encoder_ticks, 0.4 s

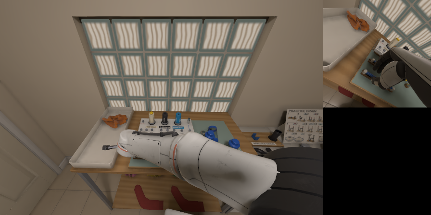R joints -59 0 126 -58 45 70, 390 380 90, -1 -1 -100, 98 17 -1, 23, tips 21 44 177, 34 89 178, 9 88 178, -14 57 94, -30 55 85. Torso joints 494. Base. Camera 26 175 697, 80 15 -58, 19 -98 0
1380,2043,3480,1392,2556,2843,23,21,44,177,34,89,178,9,88,178,-14,57,94,-30,55,85,494,0,0,2048

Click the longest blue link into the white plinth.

1381,2051,3488,1374,2537,2877,23,21,45,177,34,88,179,9,88,178,-14,57,94,-30,56,84,494,0,0,2048
